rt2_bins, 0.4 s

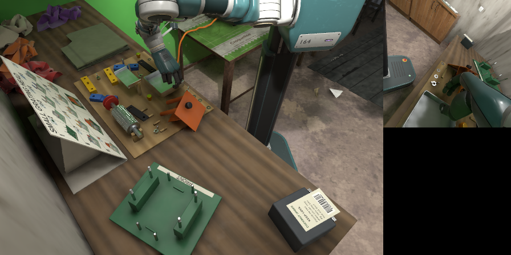R 18 -461 861, -1 1 -100, 82 57 0, 24, tips 15 27 124, 23 66 125, 7 66 125, -10 40 66, -22 39 59. Base. Camera 838 -437 1556, -64 4 -77, 8 100 -2

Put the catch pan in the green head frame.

0 129 127 115 128 128 128 190 128 128 128 128 128 128 128 128 128 128 128 128 128 128 128 128 128 128
